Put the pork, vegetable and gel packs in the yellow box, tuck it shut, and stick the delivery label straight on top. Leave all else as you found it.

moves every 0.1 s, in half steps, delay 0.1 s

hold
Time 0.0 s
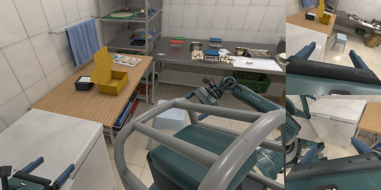C536 R542625386417550474467494594110e638617348 L425625328524535591597497475110e412676250

E493508
E479524
E467538
E469536
hold
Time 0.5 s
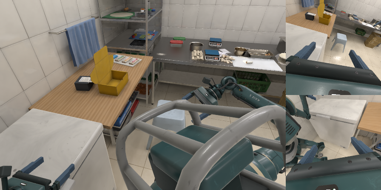C536 R542625386417550474467494594110e638617348 L425625328524535591597497475110e412676250

hold
hold
hold
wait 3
E492501
E471501
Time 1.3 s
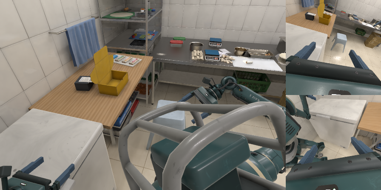C536 R542625386417550474467494594110e638617348 L425625328524535591597497475110e412676250

E440501
E407501
E380502
E365502
E362502
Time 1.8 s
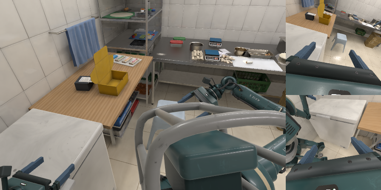C536 R542625386417550474467494594110e638617348 L425625328524535591597497475110e412676250

E373502
E396502
E429502
hold
hold
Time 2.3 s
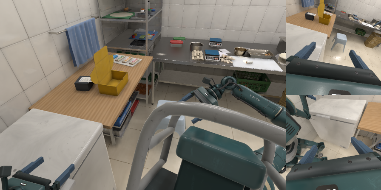C536 R542625386417550474467494594110e638617348 L425625328524535591597497475110e412676250

hold
hold
hold
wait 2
R527508498500502493460
R555518497501506483460
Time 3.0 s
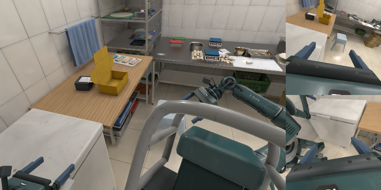C536 R542625386417550475467494594110e638617348 L425625328524535591597497475110e412676250

R580524496503510477460
R596530496502510473500
R605532495501512471500
R605532495501512471500
R605532495502510468500
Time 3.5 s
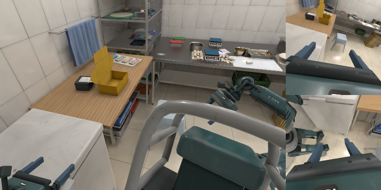C536 R567633385429569483476499597067e642607332 L425625328524535591597497475110e412676250

R605532495502510468500
R605532495502512468500
R605530495502512468500
R605530495503510470500
R606530497503510470500
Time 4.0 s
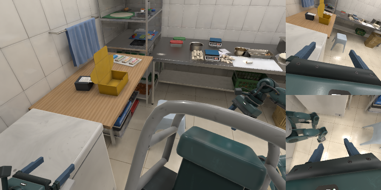C536 R593641384448585491485502599067e642600317 L425625328524535591597497475110e412676250

R605528495503512470500
R606528494502512468500
R605528495502512468500
R606528497503512470500
R607528496503512470500
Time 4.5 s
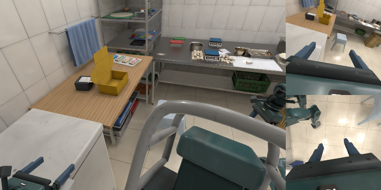C536 R625649382476597497498502600067e640595308 L425625328524535591597497475110e412676250

R605526495501512471500
R593524495502510473500
R575520497503508477500
R543510498502504487500
R512502500500502496500
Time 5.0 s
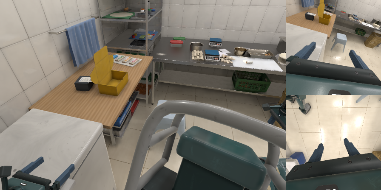C536 R650656380499600500507500600067e639592306 L425625328524535591597497475110e412676250

hold
R498500501
hold
B501499501
B502497503
B503494506
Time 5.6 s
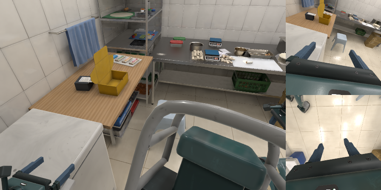C536 R651656381500600500508500600067e639592307 L425625328524535591597497476110e412676250

B505492509
B507490511
B508487513
B509485515
B511483518
